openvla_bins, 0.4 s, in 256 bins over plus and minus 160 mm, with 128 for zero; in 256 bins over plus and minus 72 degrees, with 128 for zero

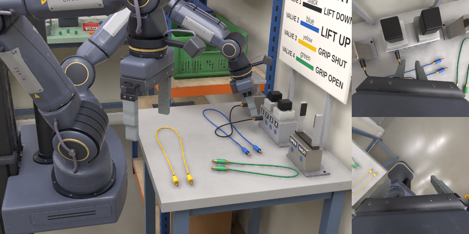R -47 4 800, -1 91 41, -41 37 -83, 110. L 249 -22 1458, 33 87 35, -10 41 -91, 26. Base. Camera 663, 1 -91 -41

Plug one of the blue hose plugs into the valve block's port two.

128 128 128 128 128 128 255 111 149 78 128 184 153 66 128 128 128
